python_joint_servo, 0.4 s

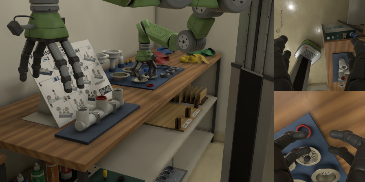R joints 69 -23 39 84 136 126 47, 200 -501 61, 1 0 -100, 94 33 1, 39, tips 18 -29 130, 18 27 131, -18 26 130, -18 -27 130. L joints 7 49 33 25 129 136 -109, 679 270 298, 0 0 -100, 62 -78 0, 126, tips 18 74 147, 18 -74 147, -18 -74 147, -18 74 147. Torso joints 810. Base. Camera 695 986 492, -28 -91 -31, -96 29 0
right.servo_j([1.209, -0.393, 0.682, 1.472, 2.382, 2.192, 0.823])
right.gripper.move(0.039)
right.move_thumb(0.018, -0.029, 0.130)
right.move_index(0.018, 0.027, 0.131)
right.move_middle(-0.018, 0.026, 0.130)
right.move_ring(-0.018, -0.027, 0.130)
left.servo_j([0.122, 0.855, 0.571, 0.439, 2.255, 2.372, -1.910])
left.gripper.move(0.126)
left.move_thumb(0.018, 0.074, 0.147)
left.move_index(0.018, -0.074, 0.147)
left.move_middle(-0.018, -0.074, 0.147)
left.move_ring(-0.018, 0.074, 0.147)
torso.move(0.810)
base.move(0.000, 0.000, 0.000)

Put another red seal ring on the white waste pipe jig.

right.servo_j([1.333, -0.360, 0.631, 1.431, 2.419, 2.107, 0.785])
right.gripper.move(0.038)
right.move_thumb(0.018, -0.027, 0.130)
right.move_middle(-0.018, 0.026, 0.131)
right.move_ring(-0.018, -0.026, 0.131)
left.servo_j([0.122, 0.856, 0.568, 0.439, 2.255, 2.370, -1.909])
